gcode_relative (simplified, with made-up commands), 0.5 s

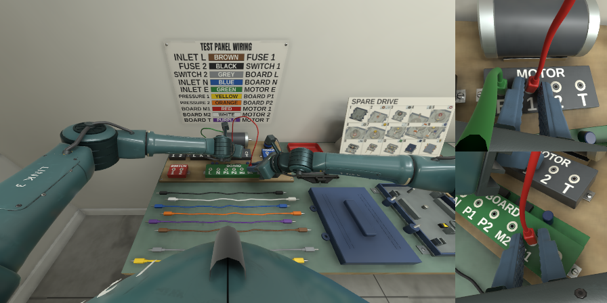R 509 -97 54, 49 52 -70, 72 -69 -1, 17. L 604 -19 53, 68 -18 -71, -26 -97 0, 17. Base. Head 0 43. Camera 112 0 510, 73 0 -68, 0 -100 0

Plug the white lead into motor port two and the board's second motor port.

T1 G91 G1 X-9.0 Y-9.8 Z14.0
T2 G91 G1 X-16.1 Y4.5 Z18.1 A0.0 B0.0 C0.0 S16.7
